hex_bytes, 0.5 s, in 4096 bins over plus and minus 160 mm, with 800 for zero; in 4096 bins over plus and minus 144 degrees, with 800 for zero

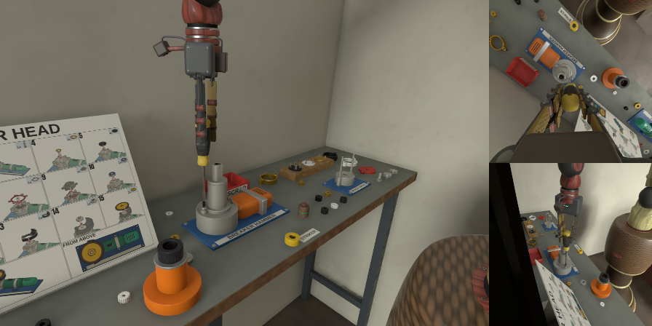R -80 175 615, 0 100 0, -6 0 -100, 31. Camera 411, 1 36 93, 100 -3 0

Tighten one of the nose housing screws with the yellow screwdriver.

7E38027F68008014A2D5B
